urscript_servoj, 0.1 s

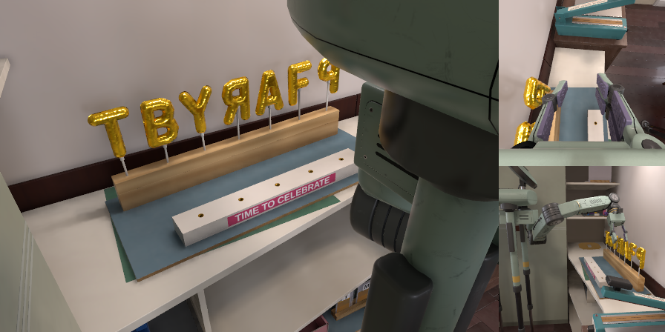R joints 72 116 -79 94 -102 110 102, 702 -320 304, 5 -63 -77, -100 -9 0, 50. Torso joints 604. Camera 2 301 544, 78 -34 -53, -43 -90 -6
servoj([1.2590, 2.0221, -1.3729, 1.6388, -1.7792, 1.9204, 1.7722])
rq_move(149)
set_torso([0.604])

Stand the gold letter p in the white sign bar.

servoj([1.2521, 2.0222, -1.3786, 1.6342, -1.7846, 1.9185, 1.7720])
